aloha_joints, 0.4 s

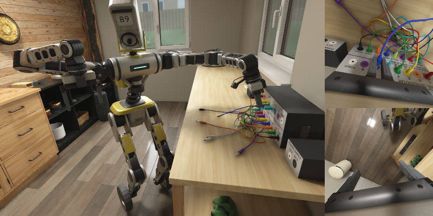R joints -6 107 27 121 -64 98 -142, 314 -344 260, 0 0 -100, 0 100 0, 110. L joints 93 44 -90 67 73 -85 69, 600 369 154, 24 24 -94, -72 70 -1, 13. Torso joints 353. Base. Camera 1064 -433 507, -80 47 -38, 53 85 -6
[1.618, 0.768, -1.567, 1.170, 1.271, -1.489, 1.209, 0.11, -0.106, 1.876, 0.468, 2.111, -1.125, 1.704, -2.482, 1.00, 0.353, 0.000, 0.000, 0.000]

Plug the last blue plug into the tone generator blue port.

[1.562, 0.739, -1.566, 1.074, 1.255, -1.420, 1.160, 0.00, -0.106, 1.875, 0.468, 2.111, -1.126, 1.704, -2.482, 1.00, 0.353, 0.000, 0.000, 0.000]
